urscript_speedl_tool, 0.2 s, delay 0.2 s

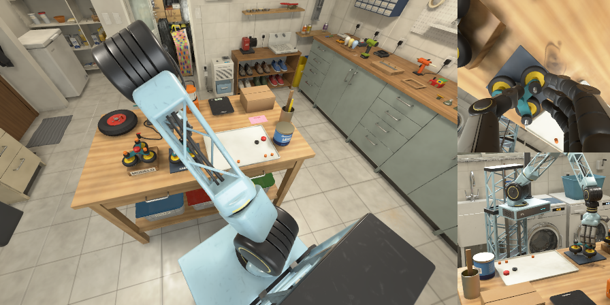R -275 705 715, 0 100 0, 58 0 82, 36, tips 0 -30 176, 30 28 178, 0 29 178, -30 28 178. Camera 1711, 0 76 65, 100 0 0

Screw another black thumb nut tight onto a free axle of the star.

speedl(in_tool([-0.003, 0.000, -0.003, -0.01, 0.00, -1.87]), a=5)
rq_move(194)
set_thumb([0.000, 0.000, 0.000])
set_index([0.000, 0.000, 0.000])
set_middle([0.000, 0.000, 0.000])
set_ring([0.000, 0.000, 0.000])
